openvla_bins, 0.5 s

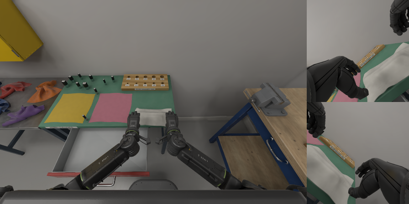R 83 103 683, 0 8 100, -1 -100 8, 38, tips 13 15 105, 17 65 106, 4 64 105, -11 66 103, -23 66 92. L -89 104 682, -1 8 100, 1 100 -8, 44, tips 12 -8 104, 18 -64 106, 3 -65 105, -11 -66 103, -23 -68 92. Base. Head 0 52. Camera 1496, 0 -61 -79

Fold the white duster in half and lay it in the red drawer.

129 103 150 82 129 129 105 128 129 128 128 126 128 128 126 128 128 127 128 128 128 128 128 103 151 82 127 127 107 128 125 128 128 128 128 128 130 128 128 130 128 128 130 128 128 128 128 128 128
